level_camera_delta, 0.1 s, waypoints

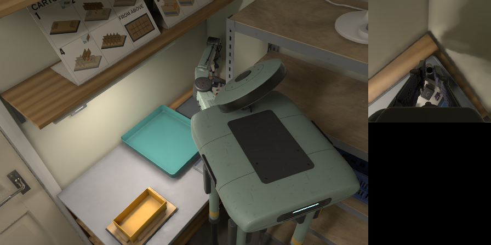R 80 1206 1617, -1 97 25, 98 -3 17, 18. Base. Camera 1300, -6 71 70, 100 9 0

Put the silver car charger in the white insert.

R500484500500500500496 B500500500
